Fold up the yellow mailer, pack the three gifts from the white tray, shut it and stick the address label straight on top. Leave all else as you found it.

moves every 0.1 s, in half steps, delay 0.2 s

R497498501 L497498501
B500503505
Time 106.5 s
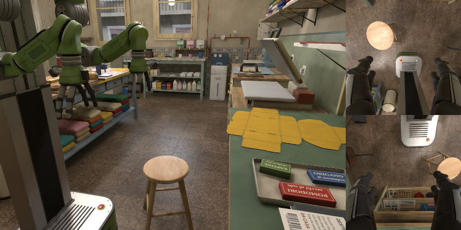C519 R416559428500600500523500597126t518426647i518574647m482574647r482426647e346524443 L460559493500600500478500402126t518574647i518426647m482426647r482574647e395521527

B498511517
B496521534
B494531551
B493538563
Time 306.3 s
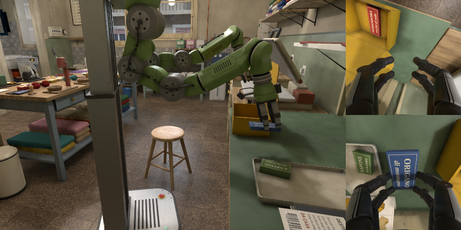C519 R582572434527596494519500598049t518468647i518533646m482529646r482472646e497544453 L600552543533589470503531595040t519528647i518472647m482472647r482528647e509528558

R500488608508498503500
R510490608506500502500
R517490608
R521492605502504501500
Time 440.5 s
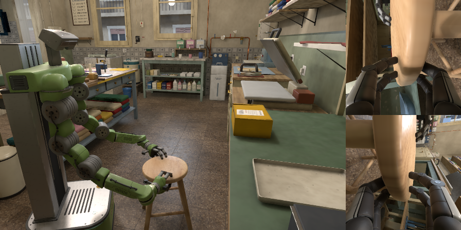C519 R489697523541524588510403522025t518477647i518518645m482518646r482477647e394650480 L480697579568524431483597517025t518523647i518482645m482482646r482523647e373648593

hold
R499500502t500516494i500481492m500480492r500522492 L499500502t500484494i500519492m500520492r500478492
Rt500499500i500499500m500499500r500501500 Lt500501500i500501500m500501500r500499500
Ri500501500m500501500r500499500 Li500499500m500499500r500501500
Rt500499500i500502500m500502500r500499500 Lt500501500i500499500m500498500r500501500
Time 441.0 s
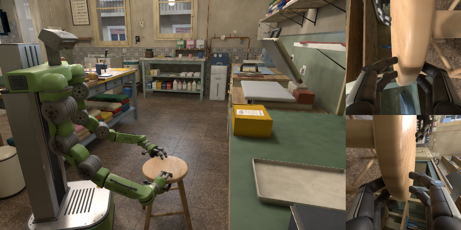C519 R489697523541524588510403522026t518477647i518518645m482518646r482477647e394650480 L480697579568524431483597517026t518523647i518481645m482481646r482523647e374648593

Rt500500499i500502500m500503500 Lt500500499i500498500m500498500
Rt500499499i500503500m500503500r500500499 Lt500501499i500497500m500497500r500500499
Rt500493499i500510500m500511500r500494499 Lt500507499i500490500m500490500r500506499
Rt500486500i500516501m500516500r500487499 Lt500514500i500484501m500484501r500513499
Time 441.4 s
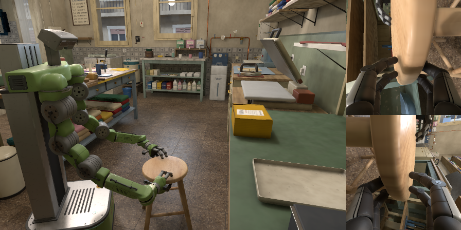C519 R490697523542524588510403522031t518473647i518520646m482520646r482473647e394650480 L480697579569524431483597517031t518527647i518480646m482480646r482527648e374648593

Rt500483501i500520501m500520501r500483500 Lt500516500i500480501m500480500r500517499
Rt500489501i500516501m500515501 Li500484501m500484500r500513500
Rt500495500m500509500
hold
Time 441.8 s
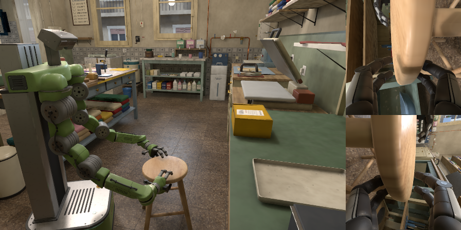C519 R489697523542524588510403522064t518458647i518538647m482538647r482460647e394650480 L480698579568524431483597517063t518542646i518463647m482462647r482540646e374648593

hold
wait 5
R495498489 L491498506
R486498474 L479498520
R480498458 L466498533
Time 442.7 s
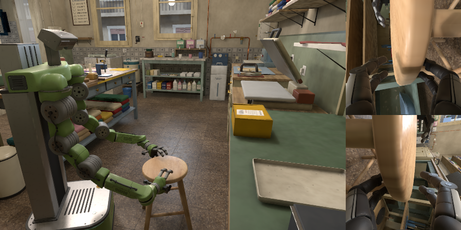C519 R489698523541524588510403522072t518456647i518544647m482544647r482456647e394650480 L480698579568524431483597517072t518544646i518456647m482456646r482544647e374648593

R476498450 L460498538
R475498447 L458498542
R474498445 L457498543
R477486451 L460486538
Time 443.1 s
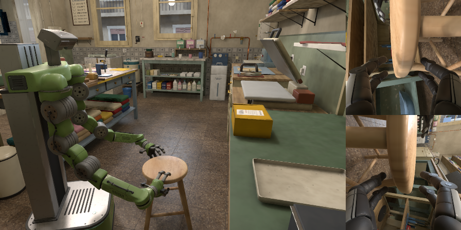C519 R485698514542525588510403522073t518455647i518544647m482544647r482456647e391651478 L473698586568524431483597517072t518544646i518456647m482456646r482544647e369649594

R479466460 L467466531
R484448466 L472448527
R484444466 L473444526
R488456475 L479456520
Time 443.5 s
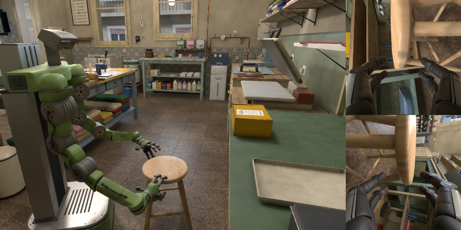C519 R481695505542525588510403522073t518455647i518544647m482544647r482456647e388650477 L466695593568525431482597517072t518544646i518456647m482456646r482544647e366649594

R493478488 L491476511
hold
R500498500
hold
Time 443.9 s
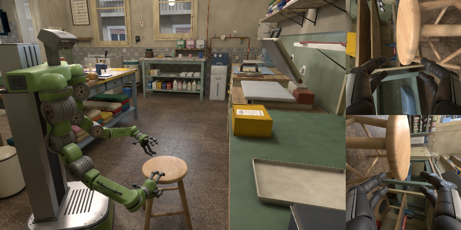C519 R478686500542525587511403522073t518455647i518544647m482544647r482456647e386649477 L462686597568525431483597517073t518544646i518456647m482456646r482544647e363647593

hold
L498498499
hold
hold
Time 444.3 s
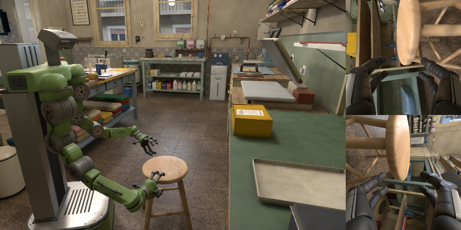C519 R478686500541524588510403522073t518455647i518544647m482544647r482456647e386649477 L462686597568524431483597517073t518544646i518456647m482456646r482544647e363647593

hold
hold
hold
hold
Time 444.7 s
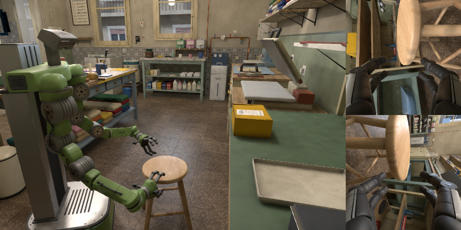C519 R478686500541524588510403522073t518455647i518544647m482544647r482456647e386649477 L462686597568524431483597517073t518544646i518456647m482456646r482544647e363647593

done
